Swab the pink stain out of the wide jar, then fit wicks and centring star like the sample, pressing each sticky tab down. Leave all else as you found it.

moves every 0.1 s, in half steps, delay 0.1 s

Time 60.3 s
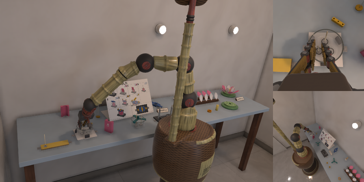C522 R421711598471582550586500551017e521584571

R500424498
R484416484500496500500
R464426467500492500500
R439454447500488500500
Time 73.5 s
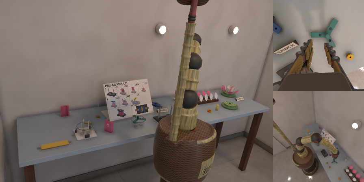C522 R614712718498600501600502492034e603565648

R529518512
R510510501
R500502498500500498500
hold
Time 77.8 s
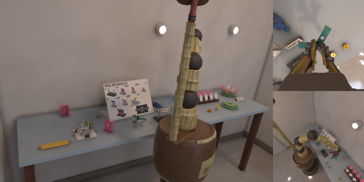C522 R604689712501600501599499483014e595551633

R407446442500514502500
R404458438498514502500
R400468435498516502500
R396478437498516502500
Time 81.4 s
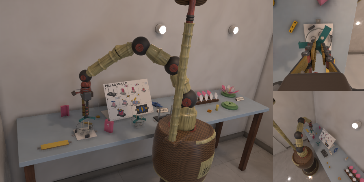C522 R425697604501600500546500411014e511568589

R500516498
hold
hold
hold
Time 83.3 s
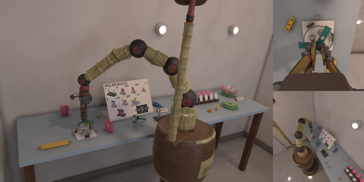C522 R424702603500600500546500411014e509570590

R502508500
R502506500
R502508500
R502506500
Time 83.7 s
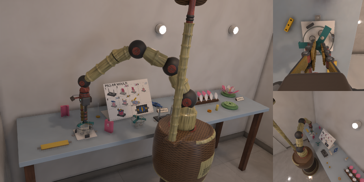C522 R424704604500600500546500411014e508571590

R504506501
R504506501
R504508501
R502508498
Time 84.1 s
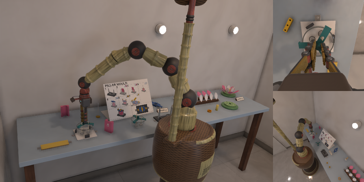C522 R424706604500600500546500411014e507572590

R502508498
R502508498
R504508501
R504508501
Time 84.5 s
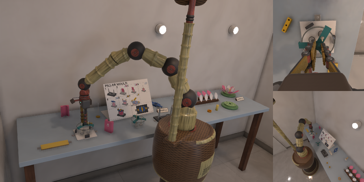C522 R424709603500600500546500411014e507574590

R504506501
R502506500
R502504500
hold
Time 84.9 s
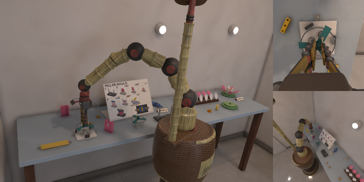C522 R424711604500600500546500411014e506575590

R504496501
hold
hold
hold
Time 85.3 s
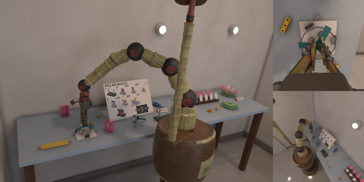C522 R424711604500600500546500411014e506575590

hold
hold
R502496498500500500510
R502496498500500500508
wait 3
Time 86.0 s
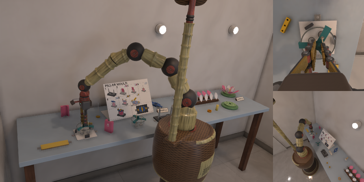C522 R424711603500600500546500411015e506575590

hold
hold
hold
R504490501
R504478501
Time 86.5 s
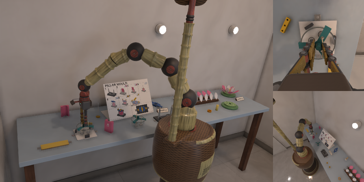C522 R424711603500600500546500411022e506575590

R504458501
R504436501
R504420501500500500538
R502414500
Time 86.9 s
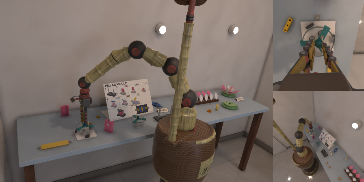C522 R425702604500600500546500411022e510569590

R504426501
R502446500
R502468500
R502484500
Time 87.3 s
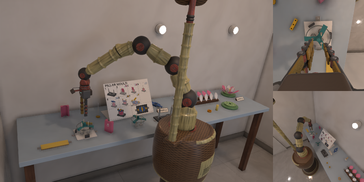C522 R425689604500600500546500411038e514564589

hold
hold
hold
hold
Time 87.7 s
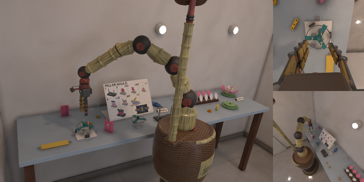C522 R424688604500600500546500411060e514564589

hold
hold
hold
hold
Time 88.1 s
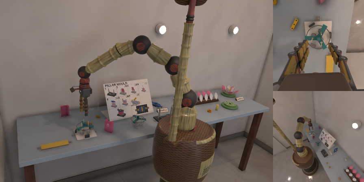C522 R425688604500600500546500411060e514564589

hold
hold
hold
hold
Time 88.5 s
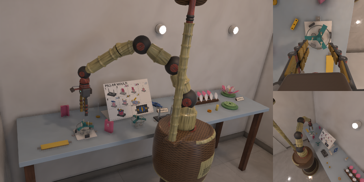C522 R425688604500600500546500411060e514564589

done
